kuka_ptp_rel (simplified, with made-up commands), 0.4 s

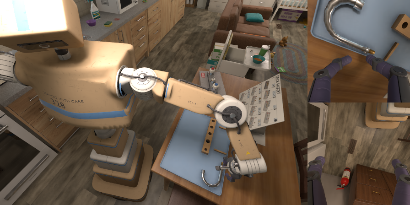R joints 150 49 -128 127 -78 35 69, 296 -337 1163, 0 0 -100, 0 100 0, 126, tips 0 -74 146, 0 74 147. L joints 70 84 -125 62 -50 16 89, 103 702 842, -21 3 -98, -95 -25 19, 27, tips 0 22 146, 0 -21 146. Torso joints 593. Base. Camera 401 395 1663, -64 -14 -76, -19 98 -2

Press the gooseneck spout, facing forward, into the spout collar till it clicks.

R: PTP_REL {A1 0.03, A2 0.01, A3 0.02, A4 0.05, A5 0.00, A6 0.01, A7 0.04}
L: PTP_REL {A1 -6.01, A2 -5.79, A3 4.95, A4 -4.70, A5 -1.09, A6 0.83, A7 30.83}
